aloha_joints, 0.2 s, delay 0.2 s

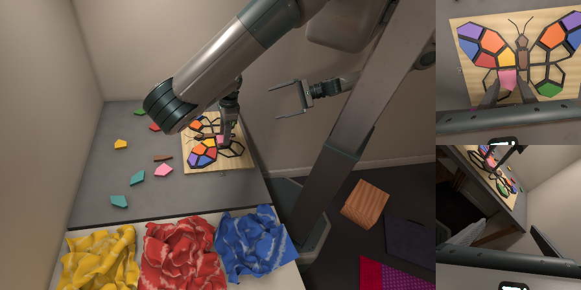R joints -46 23 -25 116 118 -1 13, 233 -86 57, 74 54 -41, 65 -39 66, 128. L joints 29 53 -86 129 33 -79 -48, 278 246 35, 0 0 -100, 78 -63 0, 47. Torso joints 927. Base. Camera -126 853 691, 42 -59 -69, -78 -62 5
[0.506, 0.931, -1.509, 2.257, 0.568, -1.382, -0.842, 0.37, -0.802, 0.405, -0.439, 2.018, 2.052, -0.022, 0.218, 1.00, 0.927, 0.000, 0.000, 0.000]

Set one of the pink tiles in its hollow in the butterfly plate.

[0.491, 0.916, -1.518, 2.211, 0.550, -1.350, -0.857, 0.31, -0.802, 0.405, -0.439, 2.018, 2.052, -0.022, 0.218, 1.00, 0.927, 0.000, 0.000, 0.000]
